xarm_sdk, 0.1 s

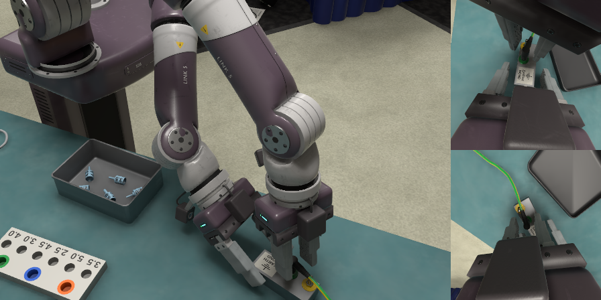R 581 -289 62, 18 -9 -98, -44 -90 0, 34. L 539 -290 33, 79 -10 -60, -13 -99 -1, 64. Camera 703 -686 638, -39 64 -67, 85 52 0
right.set_servo_cartesian([580.6, -289.4, 62.3, -180.0, -11.4, -26.3])
right.set_gripper_position(307)
left.set_servo_cartesian([539.2, -289.8, 32.9, -179.4, -52.8, -7.8])
left.set_gripper_position(583)

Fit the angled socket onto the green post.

right.set_servo_cartesian([581.2, -289.5, 95.0, -180.0, -11.4, -26.3])
right.set_gripper_position(362)
left.set_servo_cartesian([525.7, -288.2, 52.6, -179.5, -52.9, -7.7])
